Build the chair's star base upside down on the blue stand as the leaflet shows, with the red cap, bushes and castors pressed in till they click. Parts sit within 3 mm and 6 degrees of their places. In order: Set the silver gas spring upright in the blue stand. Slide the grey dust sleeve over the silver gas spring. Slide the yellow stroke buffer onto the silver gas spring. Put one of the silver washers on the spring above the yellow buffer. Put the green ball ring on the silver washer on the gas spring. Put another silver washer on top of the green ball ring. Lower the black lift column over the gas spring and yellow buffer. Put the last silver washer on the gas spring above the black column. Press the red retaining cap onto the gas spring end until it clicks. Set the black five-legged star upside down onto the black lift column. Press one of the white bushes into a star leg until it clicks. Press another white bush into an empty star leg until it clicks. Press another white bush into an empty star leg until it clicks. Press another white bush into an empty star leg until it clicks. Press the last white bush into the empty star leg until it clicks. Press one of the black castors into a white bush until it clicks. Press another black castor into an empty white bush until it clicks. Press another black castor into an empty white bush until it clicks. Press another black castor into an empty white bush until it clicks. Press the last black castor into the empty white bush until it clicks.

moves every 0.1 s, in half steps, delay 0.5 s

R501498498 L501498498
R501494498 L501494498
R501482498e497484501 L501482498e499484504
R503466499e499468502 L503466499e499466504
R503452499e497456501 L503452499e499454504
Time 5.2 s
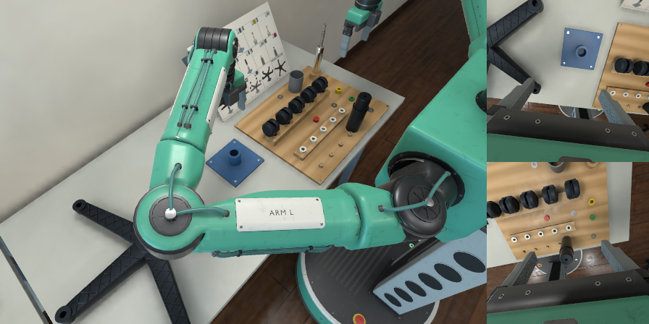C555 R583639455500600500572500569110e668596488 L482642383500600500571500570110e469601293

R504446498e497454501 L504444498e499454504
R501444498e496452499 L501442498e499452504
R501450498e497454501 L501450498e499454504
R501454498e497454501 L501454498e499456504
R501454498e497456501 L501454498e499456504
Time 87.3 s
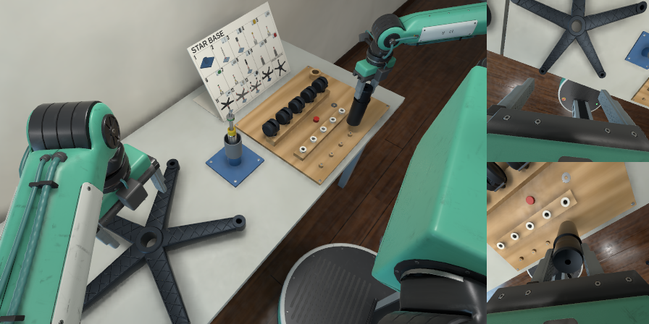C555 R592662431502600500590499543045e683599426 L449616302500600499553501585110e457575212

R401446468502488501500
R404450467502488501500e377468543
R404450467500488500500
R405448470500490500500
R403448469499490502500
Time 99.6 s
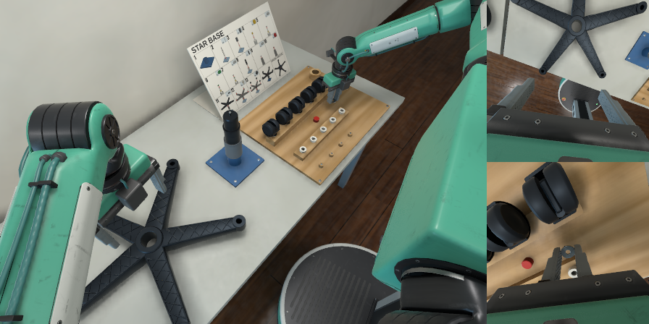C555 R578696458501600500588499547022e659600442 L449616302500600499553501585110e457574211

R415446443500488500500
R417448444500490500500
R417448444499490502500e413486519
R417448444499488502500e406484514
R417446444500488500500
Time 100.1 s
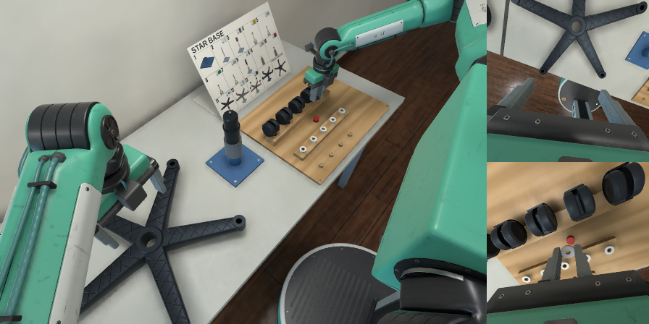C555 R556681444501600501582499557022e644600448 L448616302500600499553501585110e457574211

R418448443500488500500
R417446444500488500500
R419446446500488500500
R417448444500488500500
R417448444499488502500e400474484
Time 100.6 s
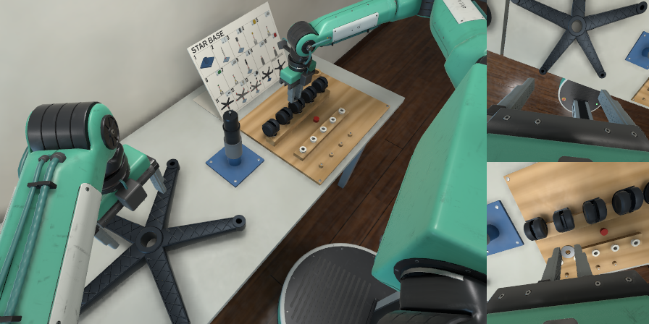C555 R536669431501600501577499564022e627598452 L448616302500600499553501585110e457574211

R417446444499488502500
R417448444500490500500
R418454443500490500500
R419462446501488503500
R427476451501490503500
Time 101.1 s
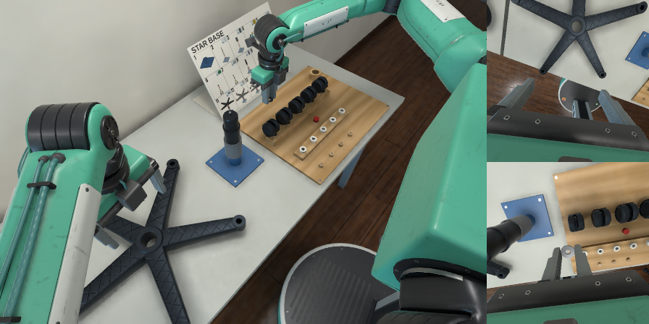C555 R513655417501600500569499572022e601594452 L448616302500600499553501585110e457574211

R452498468500494500500
R479516484500496500500
R496518495
hold
hold
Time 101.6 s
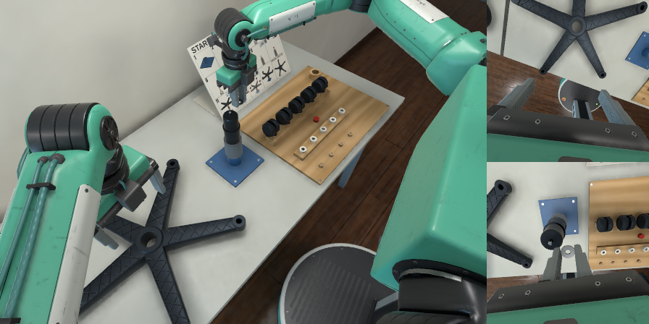C555 R489644401501600500561499579022e571588442 L448616302500600500553500585110e457574211

hold
hold
R502498501
R503498502
R505498503
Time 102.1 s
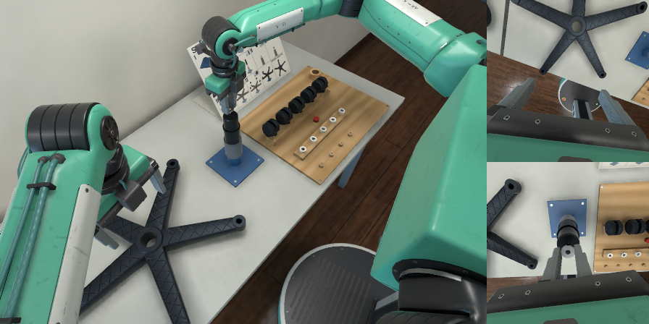C555 R486646399501600500559499580022e568589440 L448616302500600500553500585110e457574211

hold
hold
hold
R501502498
R501506498
R501508498
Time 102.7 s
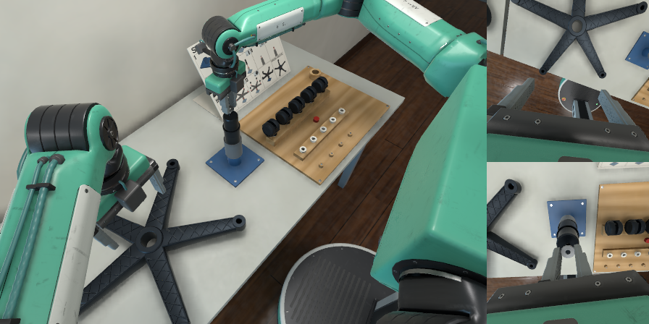C555 R486646399501600500559499580022e568589441 L448616302500600500553500585110e457575211

R501510498
R503510499
R503510499
R503510499
R503510499
R502510501
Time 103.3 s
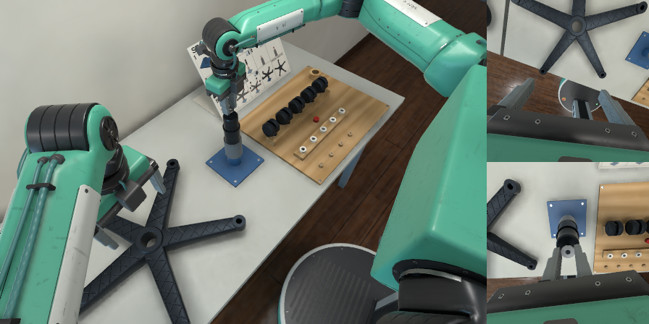C555 R486648399501600500559499580022e568590441 L448616302500600500553500585110e457575211

R502510501
R503510499
R503508499
R503498499
hold
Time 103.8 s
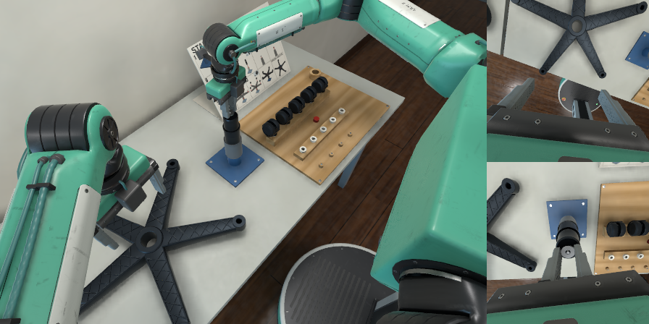C555 R486651399501600500559499580022e568592441 L448616302500600500553500585110e457575211

hold
hold
hold
hold
R503498499500500500514
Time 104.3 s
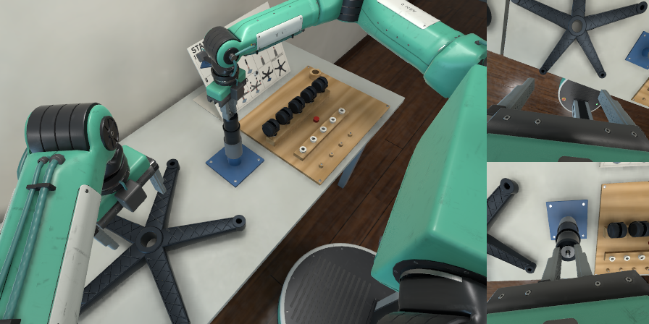C555 R486652399501600500559499580022e568592441 L448616302500600500553500585110e457575211

hold
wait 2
R502496501
R502474501
R504450501501500503504
R519440508501502503500
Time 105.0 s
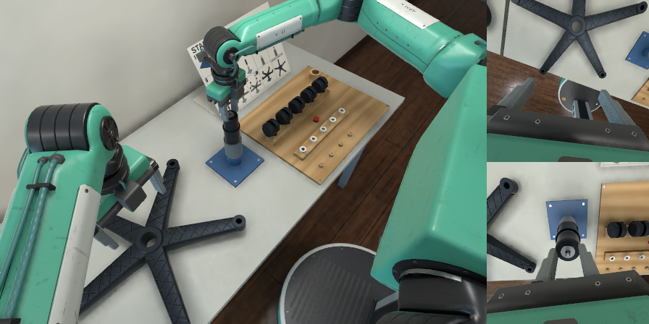C555 R486652399501600500559499580036e568592441 L448616302500600500553500585110e457575211

R538448518500504500500
R562478534500506500500
R579514543500506500500
R586540548498508499500
R581550547498508499500
R581556544500506500500
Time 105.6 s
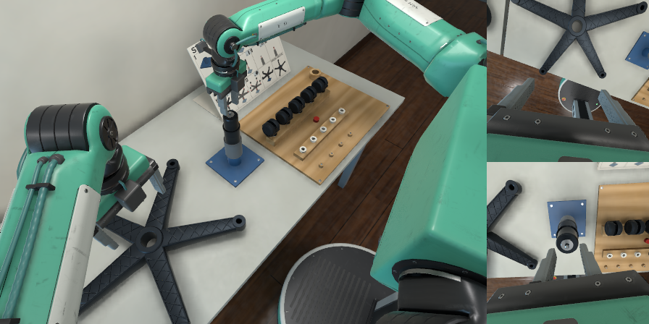C555 R488643400500600500560500580040e572588442 L448616302500600500553500585110e457575211

R579558543500506500500e584520518
R579560543501506498500
R578558542501506498500
R579558541500506500500
R578558542500508500500
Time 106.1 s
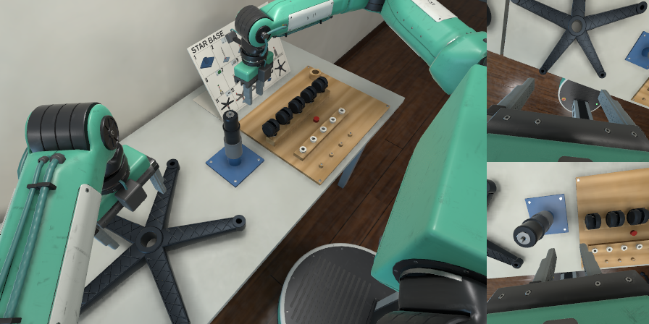C555 R507649412500600500565500576040e594593450 L448616302500600500553500585110e457575211

R578558542500508500500
R578560542500506500500
R579560543500506500500
R578558542500506500500
R576560541500506500500
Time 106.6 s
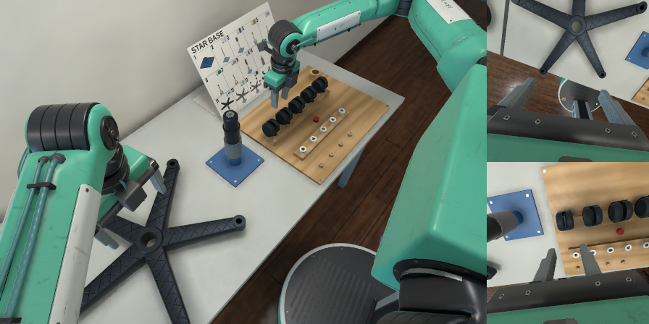C555 R528666423500600500569500572040e617599452 L448616302500600500553500585110e457574211

R574562540500506500500
R571566538500508500500
R563568535502508501500
R542560523
R523548513501502498500
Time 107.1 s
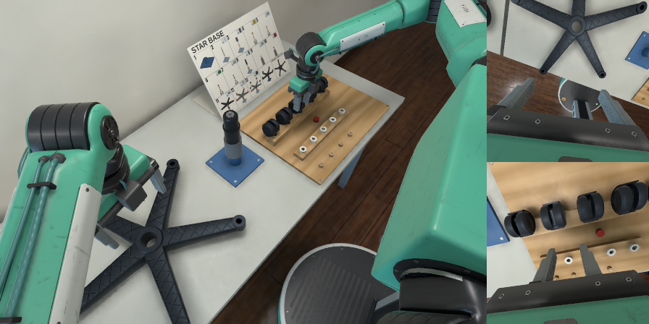C555 R549682435500600500573500568040e638602450 L448616302500600500553500585110e457574211

R508528503
hold
hold
hold
hold
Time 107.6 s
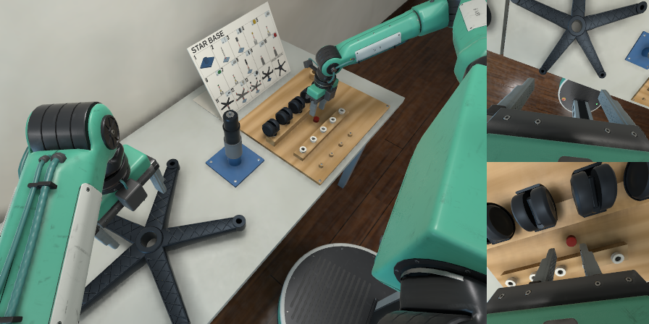C555 R564699444500600500577500564040e647604447 L449616302500600499553500585110e457574211

hold
R499498497
hold
hold
hold
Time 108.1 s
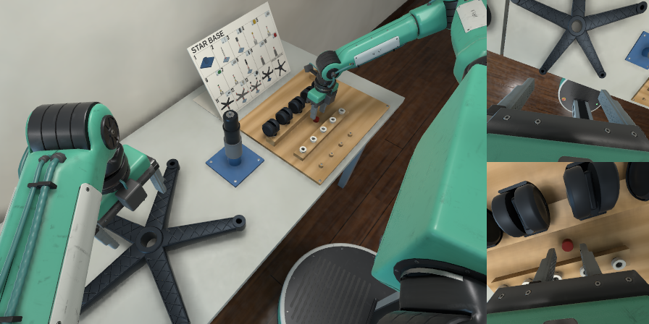C555 R565701444501600501577499564040e647604447 L448616302500600499553500585110e457574211

R502518497500502500500e485502504
R502536497e479508506
R499536497e479510506
R499526497e485508504
hold
R501500498
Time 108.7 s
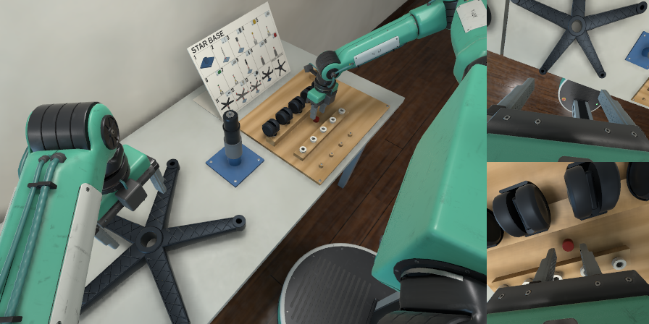C555 R565703443501600500577499563040e646605447 L449616302500600499553500585110e457574211

hold
R501498498500500500460
hold
hold
hold
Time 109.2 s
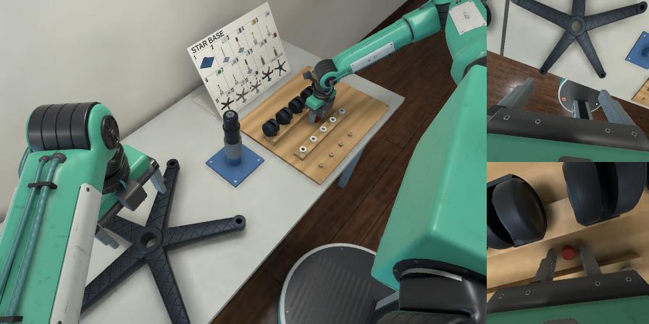C555 R564709443501600500578499563040e643606448 L448616302500600499553500585110e457575211

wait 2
R496472495
R485442490500498500500
R464422478500494500500
R444418465500492500500
R430422458500492500500
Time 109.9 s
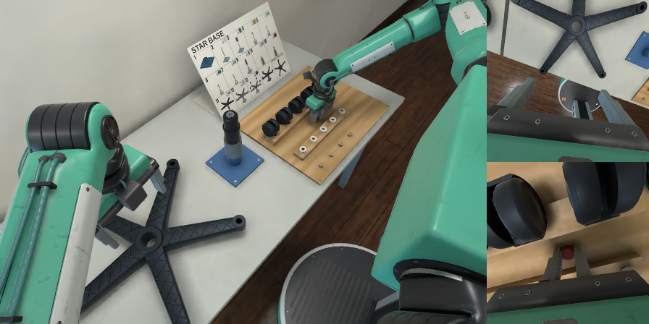C555 R564709443501600500578499563021e643606448 L448616302500600499553500585110e457575211

R426428456500494500500
R423430453500494500500e422488515
R421432452500492500500
R419434453500492500500
R420436454500494500500
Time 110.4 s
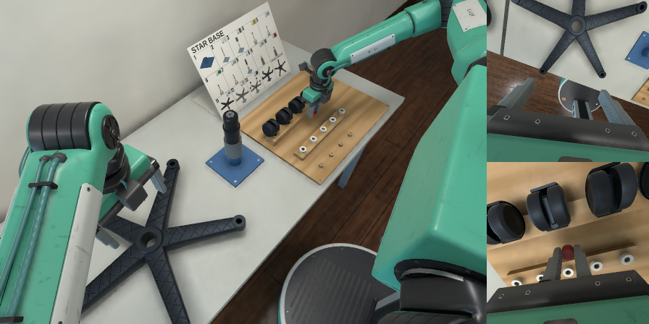C555 R557695439501600501575499566021e642604449 L449616302500600499553501585110e457575211

R421436452500494500500
R420434451500492500500
R419434453500492500500
R420436454500492500500e407474491
R421436452499494502500e407470484 Le499496504
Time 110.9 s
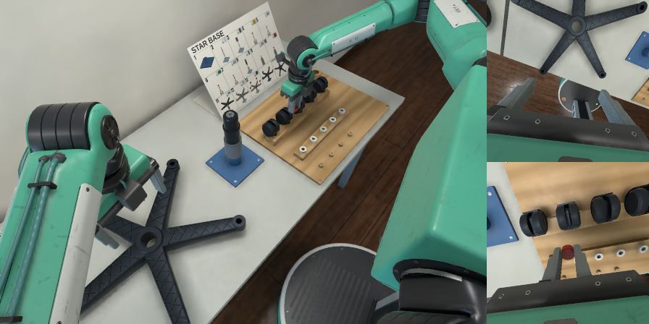C555 R534675426501600501571499571021e618600452 L448616302500600499553501585110e457575211

R421436452499494502500
R420438454502492501500
R419438453502492501500
R423452453500494500500
R431466459499494502500
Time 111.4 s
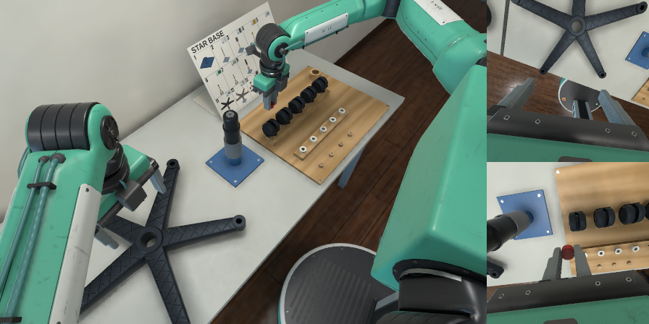C555 R512658414501600500566499575021e594594450 L448616302500600499553501585110e457574211

R454492472
R478514486
R495516497
R502506501
hold
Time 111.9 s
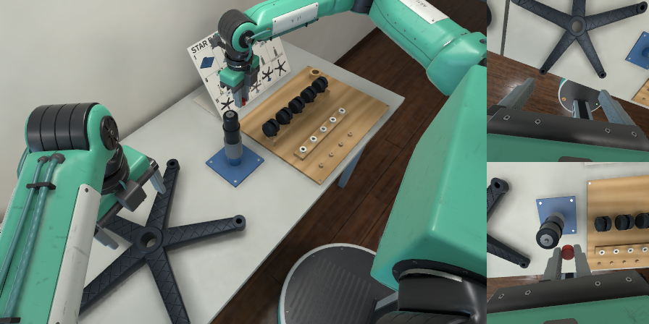C555 R493645403501600500561499579021e575589444 L448616302500600499553500585110e458574211

hold
hold
hold
R504498501
hold
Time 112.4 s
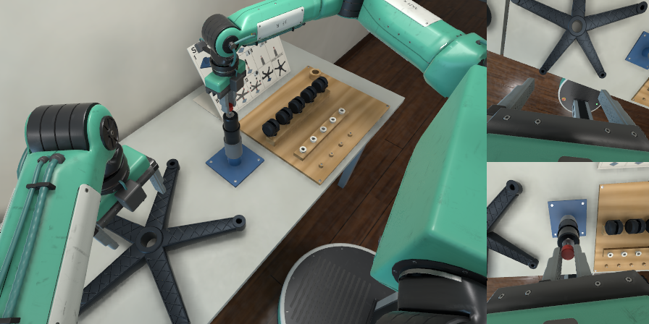C555 R486645399500600500560500580021e568590441 L448616302500600500553500585110e458574211

R504498501
hold
hold
hold
R502502501
R502506501
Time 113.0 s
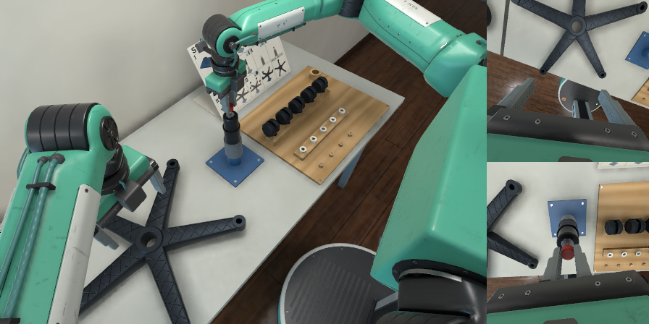C555 R486645399500600500560500580021e568590441 L448616302500600500553500585110e458574211

R500510500
R500510500
R501510498
R503510499
R503510499
R502510501
R502510501
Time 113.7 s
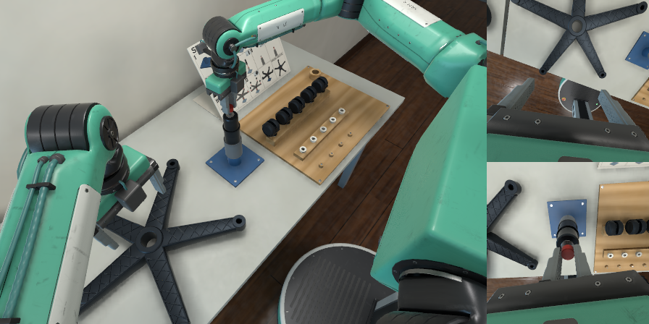C555 R486647399501600500560500580021e568591441 L448616302500600500553500585110e458574211

R503510499
R503510499
R503514499
R502520501
R502522501499500497500e497502498
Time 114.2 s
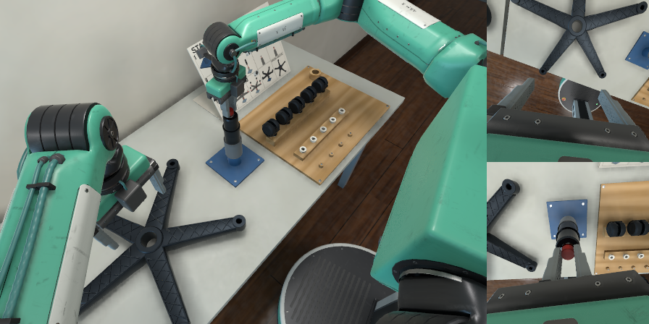C555 R486650399500600500560500580021e568592441 L448616302500600500553500585110e458574211

R504528501e494506498
R503532502 Le498500503
R503538502
R501500503500500500500 L501498503
R502494501
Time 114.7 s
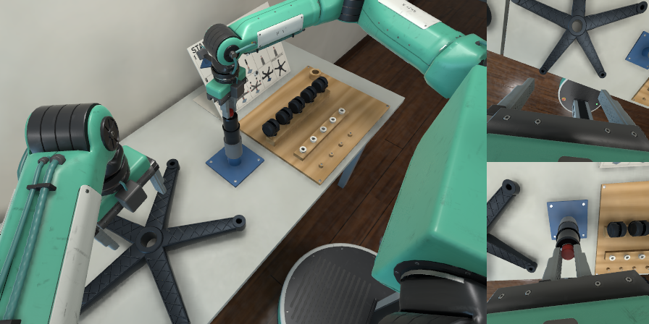C555 R485651399500600500560500580021e568593441 L449616302500600500553500585110e458574211

L502496501
hold
hold
hold
R503490499
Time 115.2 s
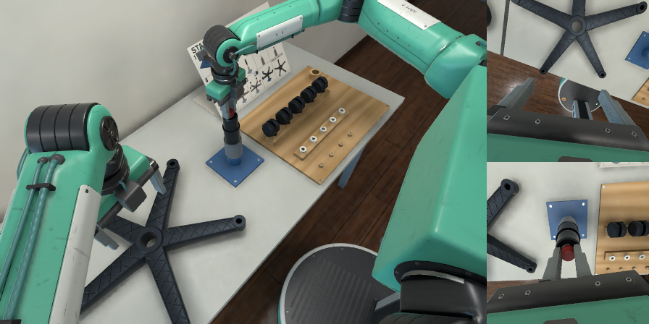C555 R485652400501600500560499580021e568593441 L448616303500600499553500585110e457574212

R503488499
R503486499
R504488498500500500500
R504494498
R503500499
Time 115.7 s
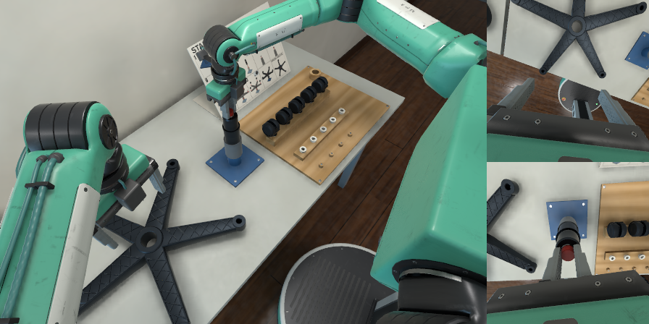C555 R485652399501600500560499580021e568593441 L448615302500600500553500585110e458574211

hold
hold
hold
R503498499
hold
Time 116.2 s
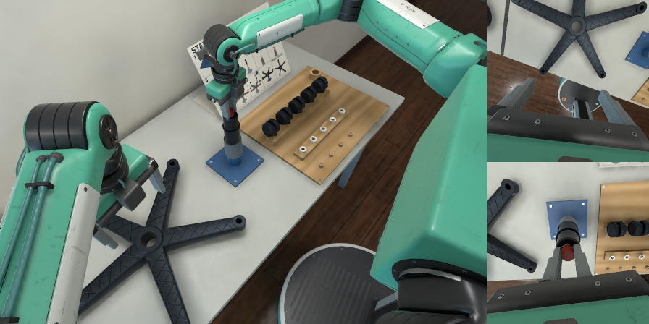C555 R486651399501600500560499580021e568592441 L448615302500600500553500585110e458574211

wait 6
R503498499500500500513 L493520507500500500465
R503494499 L479542517500498500500
R503474499500498500500 L466566525500496500500
R502452494500494500530 L460580531
R497454469500488500500 L457588532502496501500e484530535
R494472441500484500500 L456588533502496501500
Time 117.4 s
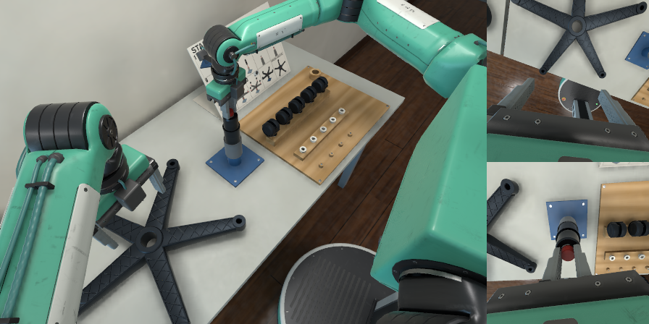C555 R485652399501600500560499580022e568593441 L448616302500600500553500585109e457575212

R492496415500478500500 L454586532502496501500
R489514401500474500500 L453590534501496503500
R488530396500472500500 L453590534501496503500
R488534398500474500500 L456588533502496501500e487534552
R490536400498474499500e440514453 L456588533502496501500
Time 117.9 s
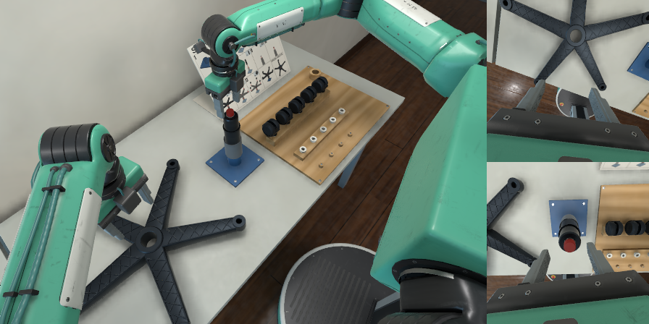C555 R485644395501600500555499584064e565589439 L438635310500600500550500587075e453582220

R492538401498472499500e439514447 L456586533502496501500
R491544402500472500500e442524447 L458588534502496501500e494528534
R492550408499474502500 L459590533501496503500e496552560
R492560415499474502500 L460590531499496502500e498562564
R493570423500472500500 L467590528500496500500e503560557
